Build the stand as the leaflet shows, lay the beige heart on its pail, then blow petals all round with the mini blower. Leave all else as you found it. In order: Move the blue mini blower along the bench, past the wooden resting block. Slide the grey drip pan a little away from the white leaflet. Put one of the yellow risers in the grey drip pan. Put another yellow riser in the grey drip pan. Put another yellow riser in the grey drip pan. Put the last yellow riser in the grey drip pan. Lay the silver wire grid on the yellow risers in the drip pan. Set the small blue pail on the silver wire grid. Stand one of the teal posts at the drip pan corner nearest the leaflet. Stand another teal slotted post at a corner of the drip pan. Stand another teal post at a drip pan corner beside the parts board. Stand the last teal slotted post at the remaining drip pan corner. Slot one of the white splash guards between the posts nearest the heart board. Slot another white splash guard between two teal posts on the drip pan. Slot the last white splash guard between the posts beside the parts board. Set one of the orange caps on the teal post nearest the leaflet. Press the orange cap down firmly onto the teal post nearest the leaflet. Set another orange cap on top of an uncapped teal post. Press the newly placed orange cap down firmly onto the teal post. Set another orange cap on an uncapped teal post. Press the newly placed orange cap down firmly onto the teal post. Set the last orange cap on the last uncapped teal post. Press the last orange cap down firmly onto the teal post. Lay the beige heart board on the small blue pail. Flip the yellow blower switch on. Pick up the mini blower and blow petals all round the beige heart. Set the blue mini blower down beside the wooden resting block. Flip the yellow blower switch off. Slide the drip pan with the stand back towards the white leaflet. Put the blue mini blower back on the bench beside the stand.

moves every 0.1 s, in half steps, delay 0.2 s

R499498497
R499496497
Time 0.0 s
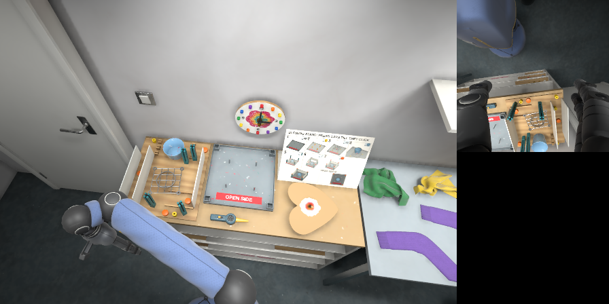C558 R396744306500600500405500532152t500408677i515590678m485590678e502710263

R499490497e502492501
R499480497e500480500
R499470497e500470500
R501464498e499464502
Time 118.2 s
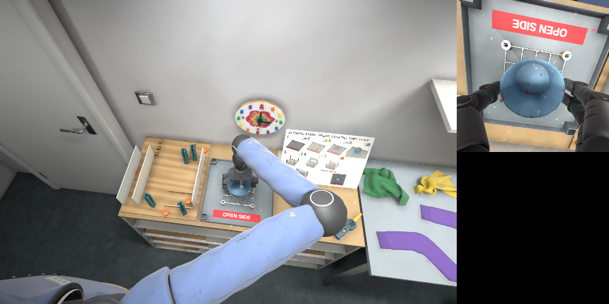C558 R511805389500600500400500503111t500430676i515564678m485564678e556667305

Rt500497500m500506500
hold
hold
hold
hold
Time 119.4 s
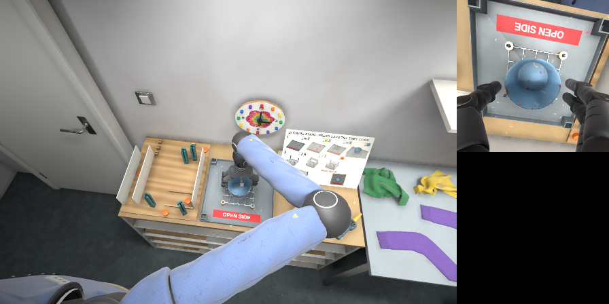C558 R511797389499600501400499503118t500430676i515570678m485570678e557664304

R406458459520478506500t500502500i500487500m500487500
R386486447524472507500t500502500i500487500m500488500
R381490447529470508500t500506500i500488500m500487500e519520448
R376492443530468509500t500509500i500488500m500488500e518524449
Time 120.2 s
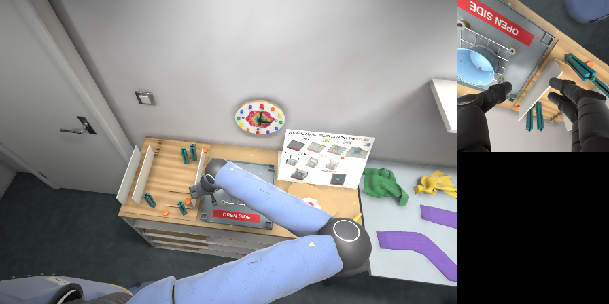C558 R469783371485594531406496466067t500449676i515538678m485539678e564664286

R392496452526472511500t500512500i500495500m500495500
R425504465519480508500t500512500i500496500m500497500
R458514480511488505500t500501500i500498500m500498500
R481512492t500502499i500494499m500495499
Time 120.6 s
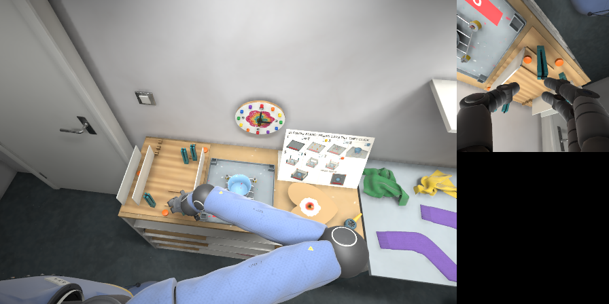C558 R446782361472585545416500446041t500465676i515530678m485529678e565671283

Rt500501500i500499500m500501500
R497498498t500505500i500498500m500499500
Rt500507499i500498499m500498499
Rt500499500i500501500m500501500
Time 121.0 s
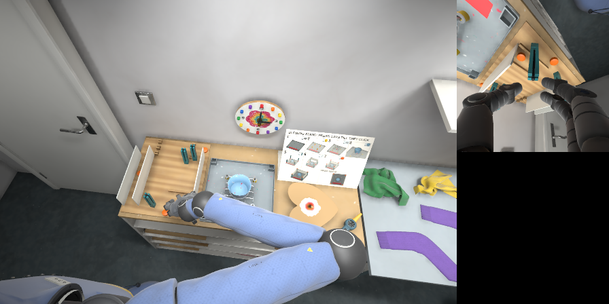C558 R442784360469583546417500444035t500469676i515526678m485526677e565675282

Rt500500501m500501501
Ri500502501
hold
R497500498e505496493
R497514498e503504495
R498528499500502500500e501516496
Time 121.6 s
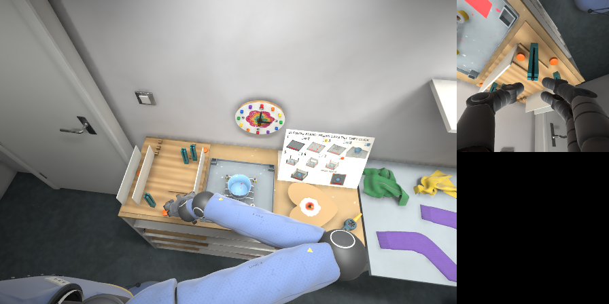C558 R442784360469583546417500444033t500471677i515527678m485527678e566675282

R498540499e502522497
R498542499t500505500i500496500m500495500e498522499
R498536499503500499500t500506500i500495500m500494500e499516497
R497528498t500506500i500495500m500494500e500518493
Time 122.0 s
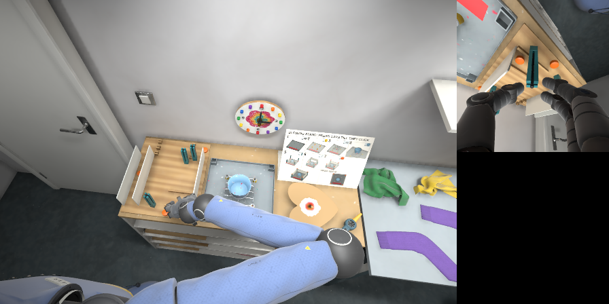C558 R442790360469583546417500444033t500472677i515527678m485527678e565677283

R497514498t500506500i500495500m500494500e501512491
R499504497t500501500i500495500m500494500e501502491
Rt500502499i500499500m500498499e502500490
Rt500511496i500494498m500493497
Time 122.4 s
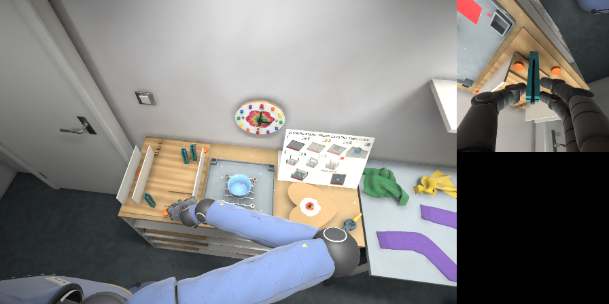C558 R442797360469583547417500444021t500478677i515522678m485521679e564680285

Rt500521491i500488495m500487494
Rt500525489i500483493m500481493
Ri500483493m500481493
Ri500483493
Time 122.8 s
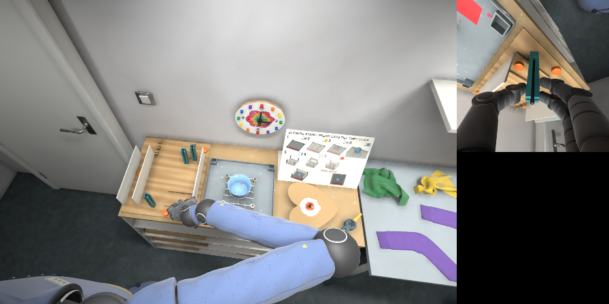C558 R442797360469583547417500444018t500479676i515520678m485520678e565680284

hold
hold
R497492498
R497480498e502482494
R497466501e502468494
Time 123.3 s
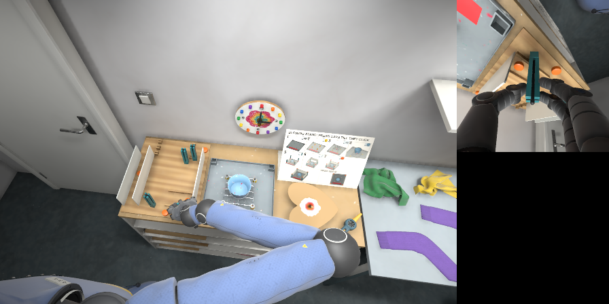C558 R442797360469583547417500444017t500480676i515520677m485520678e565680284

R497462501e502464494
R497472498e503472492
hold
hold
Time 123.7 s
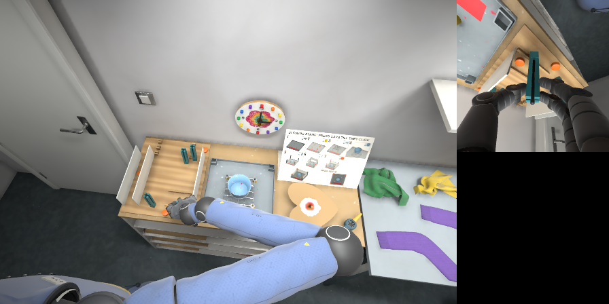C558 R442792360469583547417500444017t500480676i515520677m485520678e565675285

hold
hold
hold
R497472498
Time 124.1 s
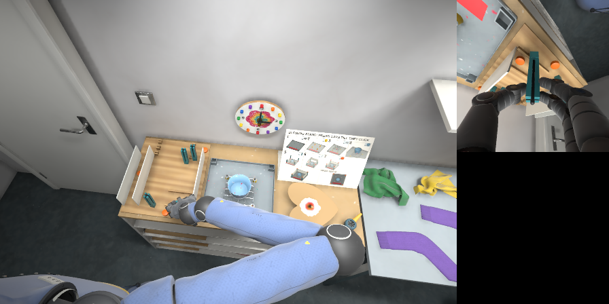C558 R442790360469583547417500444017t500480676i515520677m485520678e564673285

R498444499
R498412499
R497398498e509450477
R498428499e507464483
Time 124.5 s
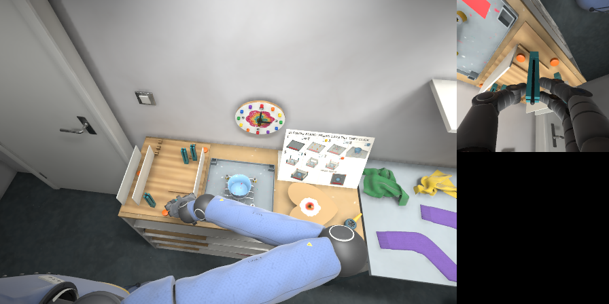C558 R442784360469582547417500444017t500480676i515520677m485520678e565671283

R499466502498502499500
R499486502
R499488502500502500500
R498490499
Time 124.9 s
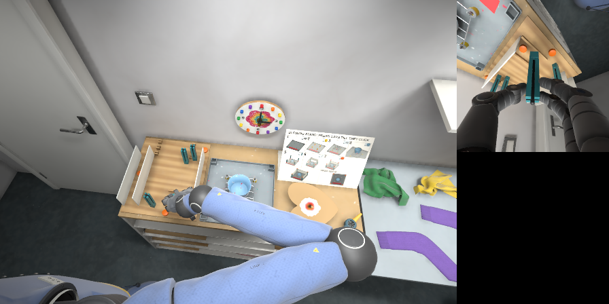C558 R443770360469583547417500445017t500480676i515520677m485520678e566664281

R499488497
R501488498
R500488500500502500500
R500488500
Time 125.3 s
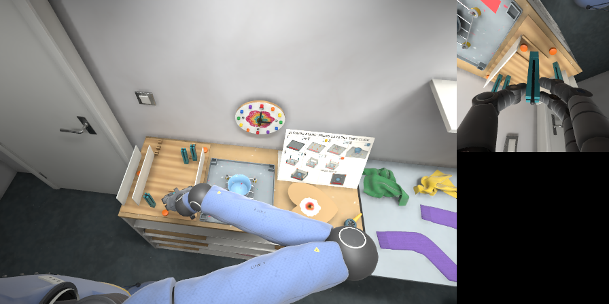C558 R443768360469583547416500446017t500480676i515520677m485520678e566663280

R498488499
R498488499500502500500
R500488500
R500490500
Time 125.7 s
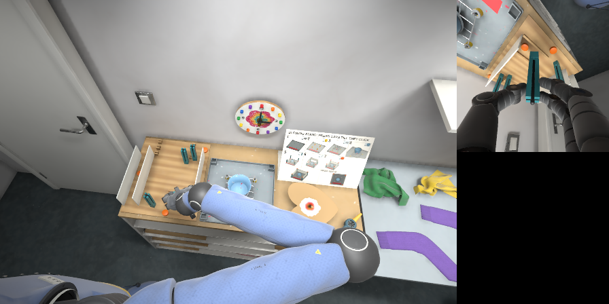C558 R444766360470583547416500446017t500480676i515520677m485520678e566662280

R498490499
R498488499500502500500
R497488501
R493488500e499476504
